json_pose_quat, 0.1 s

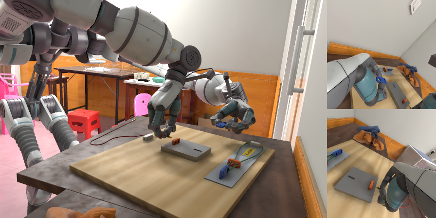R 784 -21 816, 5 -1 -100, 2 -100 1, 0, tips 24 48 133, 28 66 135, 9 55 80. L 896 118 847, -14 -92 -37, -99 14 0, 8, tips 25 -37 133, 27 -74 135, 9 -56 78. Base. Camera 1256 -577 1078, -63 74 -24, 75 66 6
{"right": {"position": [0.784, -0.021, 0.816], "rotation": [0.006, 1.000, 0.013, 0.027], "gripper": 0.000, "thumb": [0.024, 0.048, 0.133], "index": [0.028, 0.066, 0.135], "middle": [0.009, 0.055, 0.080]}, "left": {"position": [0.896, 0.118, 0.847], "rotation": [0.426, 0.541, -0.625, 0.367], "gripper": 0.008, "thumb": [0.025, -0.037, 0.133], "index": [0.027, -0.074, 0.135], "middle": [0.009, -0.056, 0.078]}, "base": [0.000, 0.000, 0.000]}

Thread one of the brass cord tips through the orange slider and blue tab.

{"right": {"position": [0.788, -0.018, 0.813], "thumb": [0.025, 0.052, 0.131], "index": [0.029, 0.061, 0.133]}, "left": {"gripper": 0.000, "thumb": [0.026, -0.043, 0.131], "index": [0.028, -0.069, 0.133], "middle": [0.009, -0.056, 0.079]}}
